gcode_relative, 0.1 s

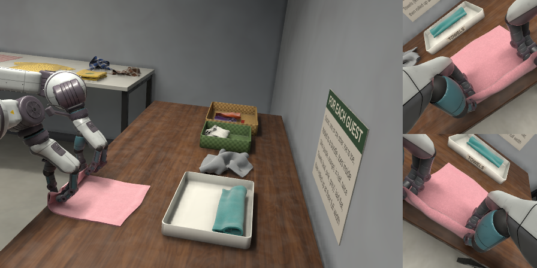R 728 -10 844, -17 2 -98, 98 5 -17, 1, tips 22 46 152, 29 68 154, 6 68 154. L 733 167 843, -18 -2 -98, -98 10 18, 2, tips 23 -46 153, 30 -69 154, 6 -68 155. Base. Camera 1219 -923 1402, -10 94 -33, 99 14 9

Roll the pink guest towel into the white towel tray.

T1 G91 G1 X1.9 Y0.2 Z-0.8 A0.2 B1.6 C-0.2 S0.0
T2 G91 G1 X1.3 Y-0.3 Z-1.5 A-0.6 B1.6 C0.1 S0.0
